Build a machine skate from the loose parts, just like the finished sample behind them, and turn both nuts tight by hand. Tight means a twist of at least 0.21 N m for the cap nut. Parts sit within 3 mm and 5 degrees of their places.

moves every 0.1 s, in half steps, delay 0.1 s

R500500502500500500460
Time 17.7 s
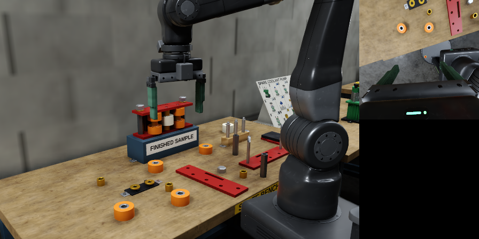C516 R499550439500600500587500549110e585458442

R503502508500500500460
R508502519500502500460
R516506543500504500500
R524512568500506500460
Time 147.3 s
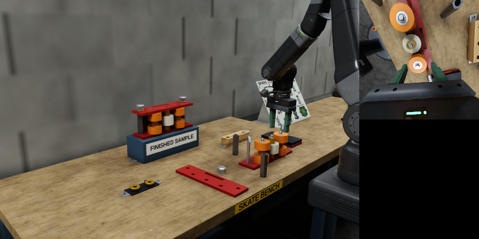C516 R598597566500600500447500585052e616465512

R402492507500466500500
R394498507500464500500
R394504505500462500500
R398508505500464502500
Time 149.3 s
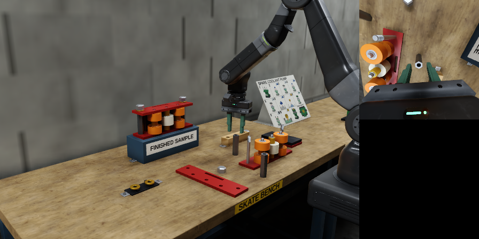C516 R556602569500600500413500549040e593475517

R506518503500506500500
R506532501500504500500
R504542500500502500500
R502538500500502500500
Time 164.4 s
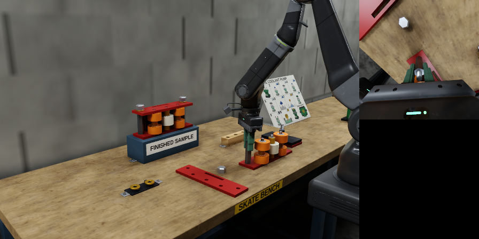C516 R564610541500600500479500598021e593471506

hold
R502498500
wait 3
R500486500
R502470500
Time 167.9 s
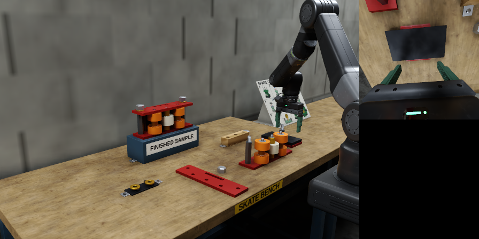C516 R625615618500600500434500575096e622489554

hold
hold
R498498496
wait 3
R504506500
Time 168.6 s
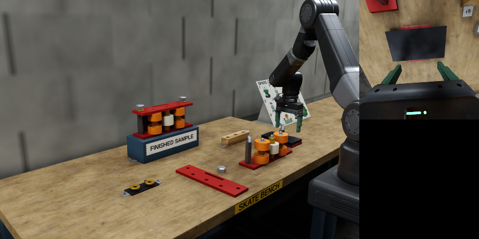C516 R625615618500600500434500575096e622489554

R506516499
R506530499
R504538500
R500536498
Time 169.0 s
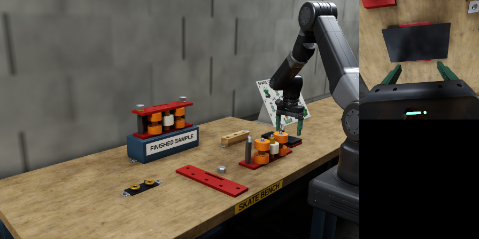C516 R626619618500600499434500575096e622491557

R497528494
R495514494
R495506494
hold
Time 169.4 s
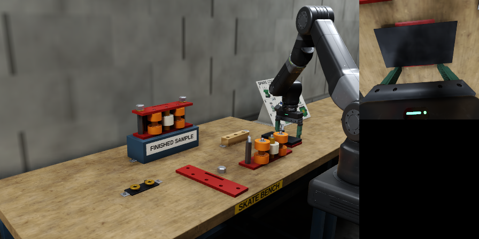C516 R625626618500600500434500575096e621495560

R500498496
R500496498502500500460
R500498498502500500460
R500498496500500500460
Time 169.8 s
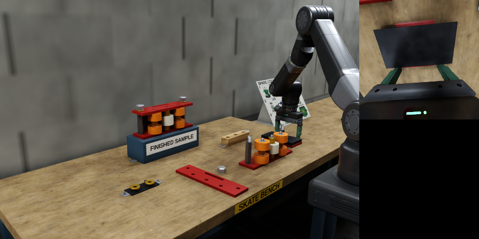C516 R625626618500600500434500575096e621495560

hold
R500498498
R500498498500500500490
R500498498500500500490
R500498498500500500490
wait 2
R498484496
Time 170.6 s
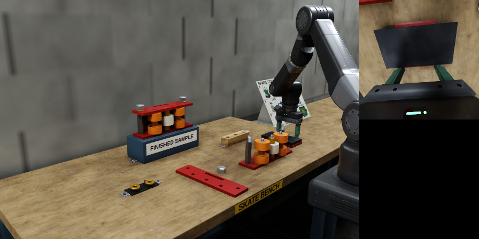C516 R625626618500600500434500575080e621495560

R497470494
R493456493
R489450489
R484448483
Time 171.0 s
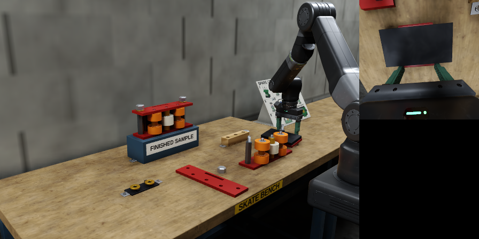C516 R624620617501600500434500575080e621492557

R480448480
R476452476
R474456474
R471462472
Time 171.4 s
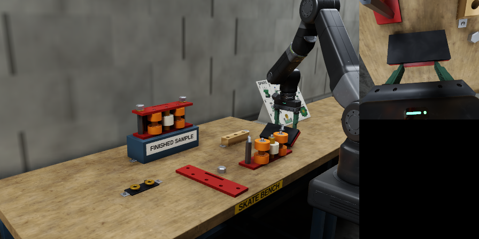C516 R621611614500600500434500575080e620485549

R471470472
R469480473
R469484473
R471492472
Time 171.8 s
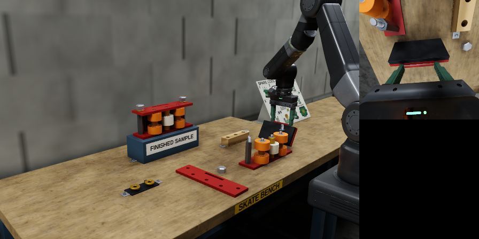C516 R614604608501600500434500575080e618480543

R472498474500500502507
R474502476
R476506476
R478506480
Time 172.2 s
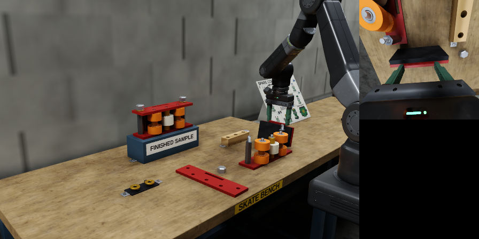C516 R608603603500600500434500575080e616478539

R482510481
R487508487
R491506491
R493506493
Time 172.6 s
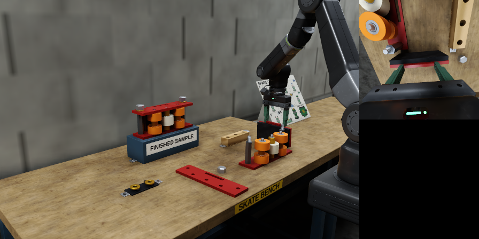C516 R604603599500600500434500575080e614477537

R496506496500500500490
hold
hold
hold
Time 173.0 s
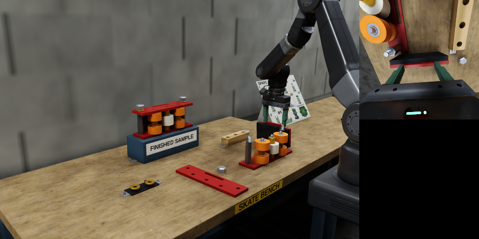C516 R603603599500600500434500575080e613477536

R500504500
R500498500
R500490500
R502482500
R502476500
R502466498
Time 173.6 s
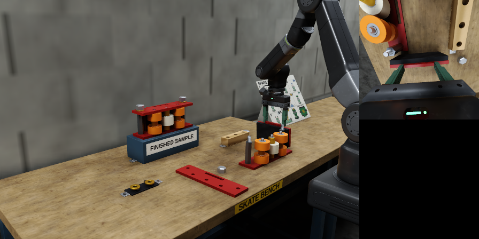C516 R603603599501600500434501575080e614477536

R500456498
R500440498
R500426498
R500416498
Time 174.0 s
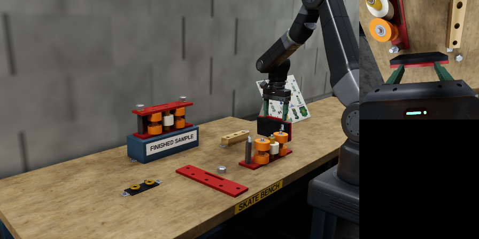C516 R604595599501600500434501575080e616473531

R500412496500502502500
R497414494500504502500
R495420492502508500500
R493432489502514500500
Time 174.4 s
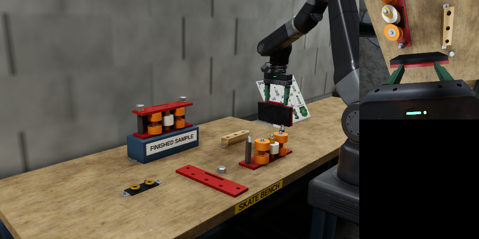C516 R604578599500600499435501576080e620468522

R490444483500518502500
R488456479500522502500
R486466477500526500500
R483478471500532500500
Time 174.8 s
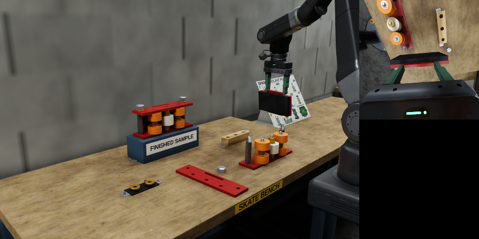C516 R602567596500600500444500583080e622465515

R481486470500536500500
R481490468500536500500
R481492468500536502500
R481492470500538502500
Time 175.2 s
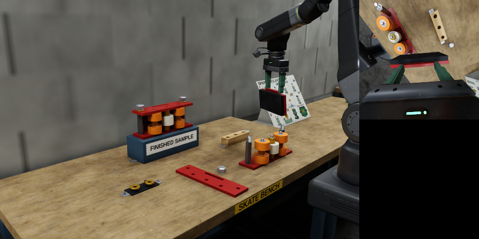C516 R597565590501600500470500595080e622464511

R481490468500538500500
R481490468500538500500
R481490468500536502500
R483490467500536502500
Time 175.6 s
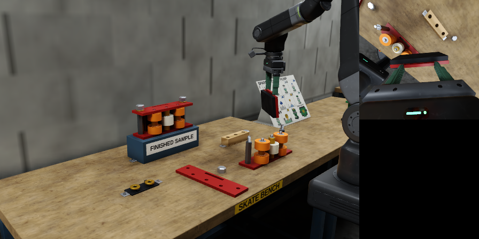C516 R593565583500600500500500600080e622462506

R481492468500538500500
R481492468500538500500
R481490470500536502500
R483492467500536502500
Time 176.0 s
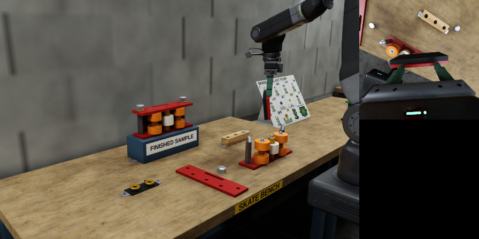C516 R589565577500600500529500596080e622461502

R483494467500538500500
R481500470500536500500
R483506471500534500500
R486510475500530500500
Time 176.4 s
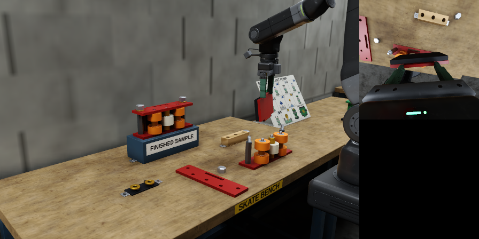C516 R585566570500600500555500584080e623461499

R488510479500526502500
R492510483500520502500
R495508486500514500500
R497506488500510500500
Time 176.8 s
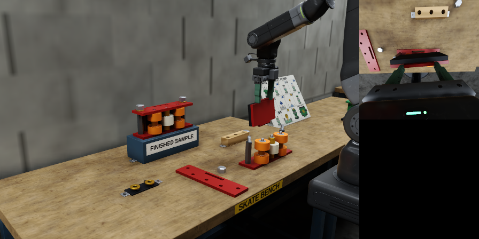C516 R582570566500600500571500571080e622461499

R497502492
R500496496500502500500
hold
hold
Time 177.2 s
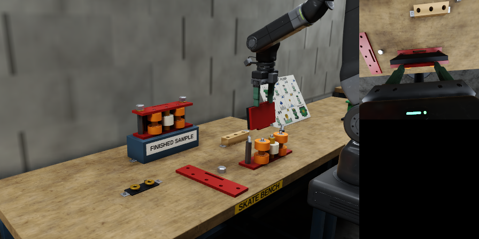C516 R581573564500600500574500567080e621461499

hold
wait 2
R504492500
hold
hold
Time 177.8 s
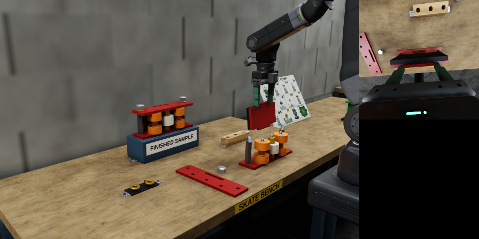C516 R581573564500600500574500567080e621461499

hold
R500496498
R500504498
R502518498
R502530498
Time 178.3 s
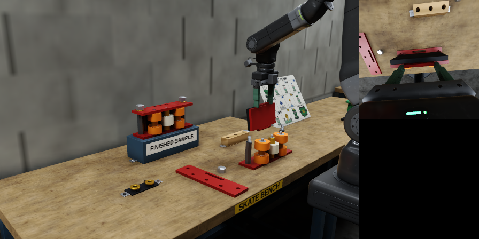C516 R581574564500600500574500567080e620461500

R502540496
R502544496
R502546496
R502546498
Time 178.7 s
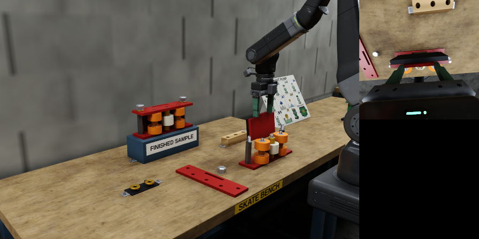C516 R581585564500600500574500567080e615463505

R502542498
R502536498502502502490
R502540498500502500460
R502524498500500500460
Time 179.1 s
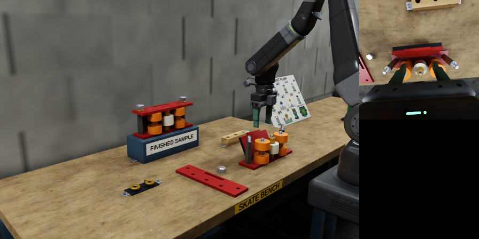C516 R581595564500600500575500567070e610466510

R502506498500500500460
R502496498500500500464
hold
hold
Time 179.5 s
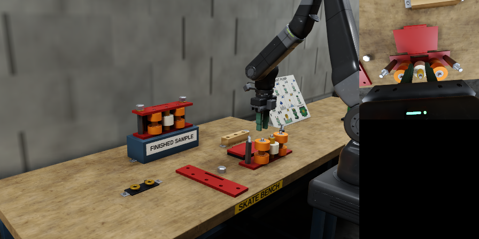C516 R581598564500600500575500566029e608467512

hold
R493504507500500500540
R481510518500500500540
R465518537500500500540
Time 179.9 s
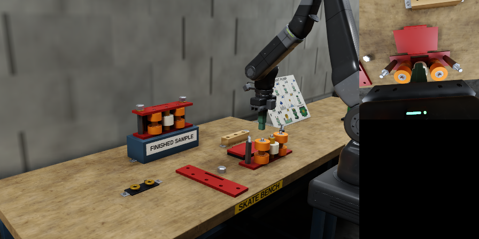C516 R581598564500600500575500566000e607468513

R450526553500500500540
R441532561500502500540
R439536564500502500540
R449542555500500502533
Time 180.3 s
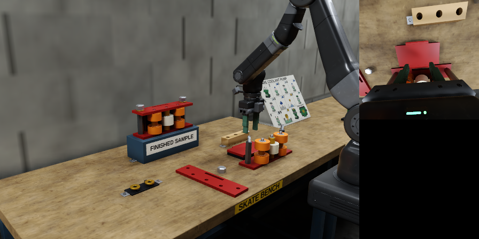C516 R570604576500600500575500566064e598475522

R461544540
R478536522
R491526507502500500500
R498514500
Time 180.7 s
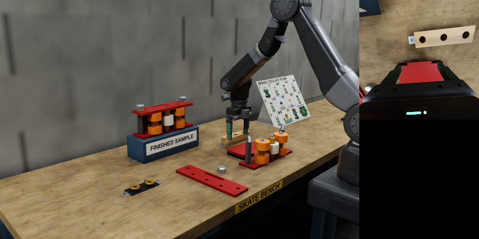C516 R561613585500600499575500566097e590484532

hold
hold
hold
R502508500
R504520500
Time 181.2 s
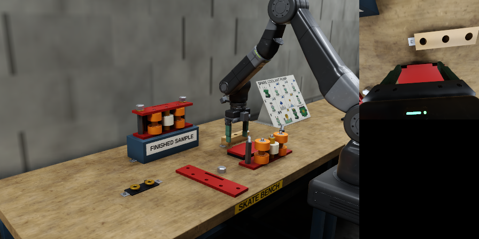C516 R561615585500600500575500566097e589485532

R504530498
R504532496
R505522493
R505508493500500502500
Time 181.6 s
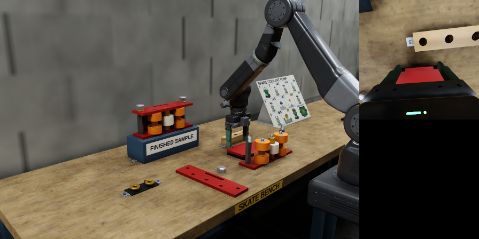C516 R561621585500600500575500566097e586489535

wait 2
R502500498500500500460
R502500498500500500460
R502498498500500500460
hold
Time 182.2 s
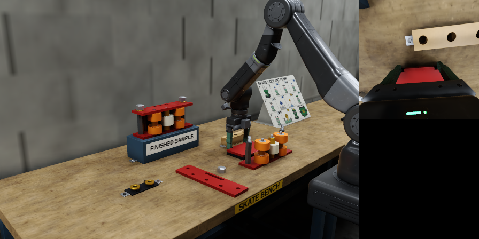C516 R562623584499600500575500566097e586489535

hold
R502500500500500500460
R500500500500500500490
R500500500500500500490
R500500500500500500490
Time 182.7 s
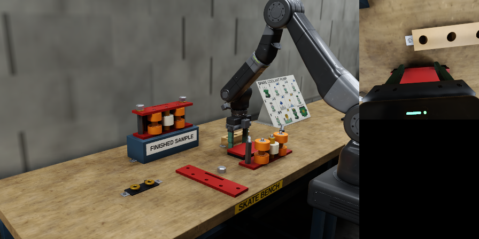C516 R562622584500600500575500566080e586489535

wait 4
R502486500
R502472500
R502458498
R503454494
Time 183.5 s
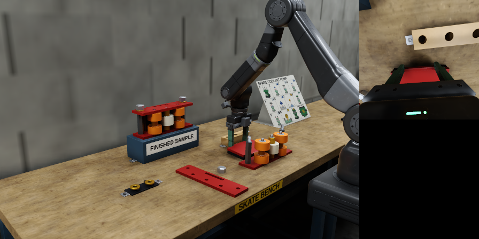C516 R562620584500600500576500566080e587488534

R507454491
R511448487
R516452480
R520460476
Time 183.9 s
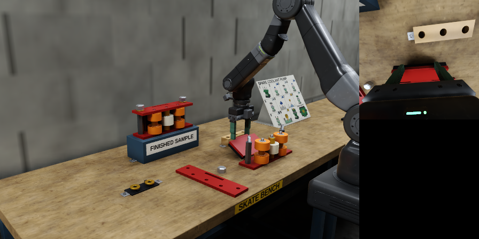C516 R564610582500600500575500566080e592482530

R522468474
R522474474
R522480476
R520484478500500500507
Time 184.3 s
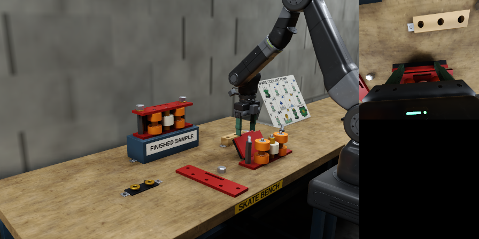C516 R569605577500600500575500566080e597476524

R518488478
R518494480
R515498483
R513500485
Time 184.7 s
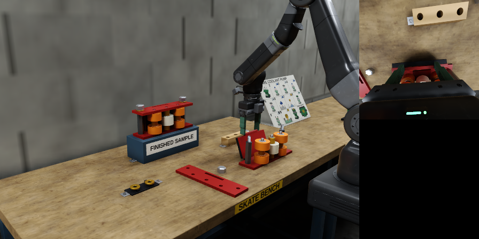C516 R572603573499600501575500566080e600473520

R511502487
R509508489
R509502491
R507502491498500498490
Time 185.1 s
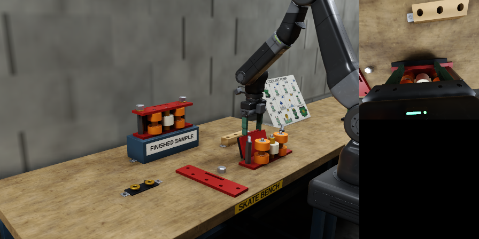C516 R573603571499600501575500566080e601472519

hold
hold
hold
hold
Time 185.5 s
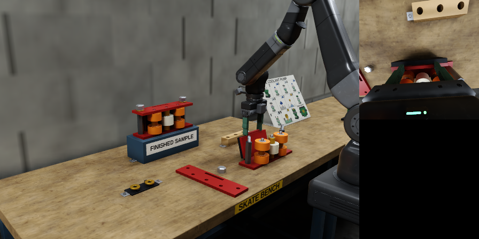C516 R574603571500600500575500566080e601472519

R504500498
R504498498
R504494496
R504488496
R502482498
R500476500
R502472500
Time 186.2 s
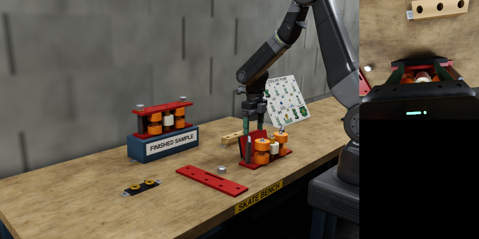C516 R574603570500600500575500566080e602472518

R504474498
R504480496
R507494493500500500460
R507500493500500500460
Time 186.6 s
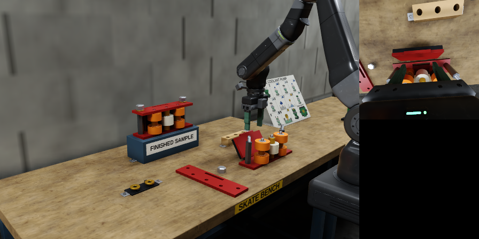C516 R574598570500600500575500566070e604470516

R506500495500500500460
R504500498500500500460
R502500498500500500464
hold
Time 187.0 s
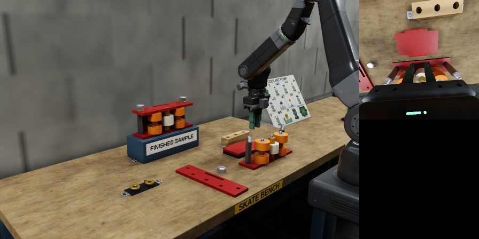C516 R575598570500600500575500566026e605470516

hold
R495502507500500500540
R483508518500500500540
R469518533500500500540
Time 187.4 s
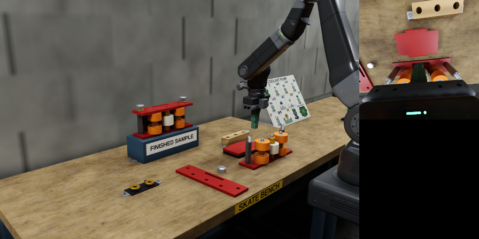C516 R575598570500600500575500566000e604470516

R456526548500500500540
R447534559500502500540
R445538559500502500540
R454542548500500500540
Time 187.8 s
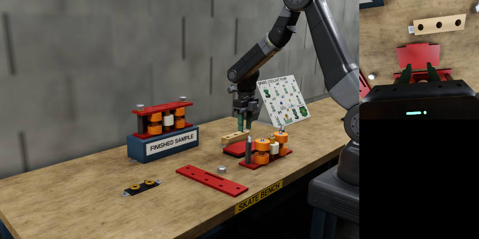C516 R565604580500600500576500565048e596477525

R467544535502500502528
R482536520
R493524507
R500512500500500500500
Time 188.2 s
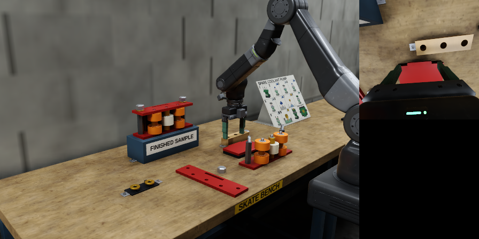C516 R557613589500600500576500565096e588486533

hold
R502498500
hold
hold
hold
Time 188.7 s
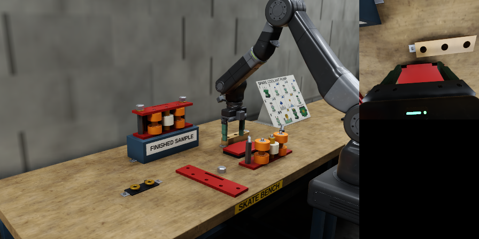C516 R557615589500600500576500565096e587488534

R500510498
R500522498
R502530498
R504532496
R504522496
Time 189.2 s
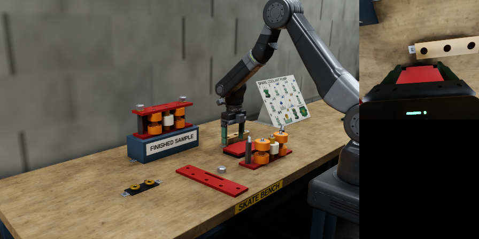C516 R557618589500600500576500565096e585490536

R503510494
R504502496
hold
R502498500500500502460
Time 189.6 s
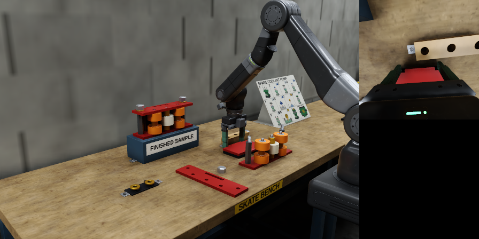C516 R558623588500600500576500565096e584491537

R502498498500500502460
R502498498500500500460
R500498498500500500460
R500500500500500500490
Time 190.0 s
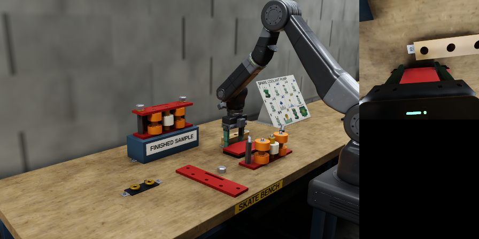C516 R558623588500600500576500565080e585491537

R500500500500500500490
R500500500500500500490
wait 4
R502498498
R506498495
R511498491
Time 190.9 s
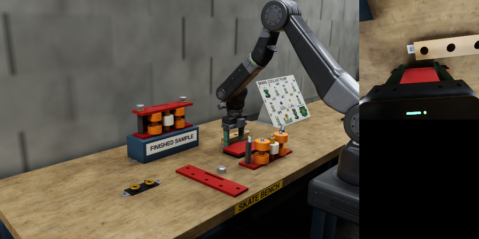C516 R558623588500600500576500565080e585491537

R519496484
R521494482500498500500
R521494482
R521492484500498498500
